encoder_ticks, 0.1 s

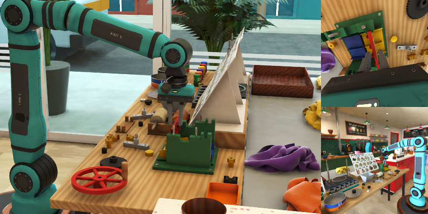R joints 10 -4 109 1 75 -97, 601 -96 910, -1 2 -100, -100 6 1, 22. Base. Camera 750 -1558 1414, -13 95 -30, 99 14 1
2166,2006,3287,2057,2904,939,22,0,0,2048

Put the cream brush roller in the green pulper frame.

2163,1999,3267,2059,2929,969,22,0,0,2048
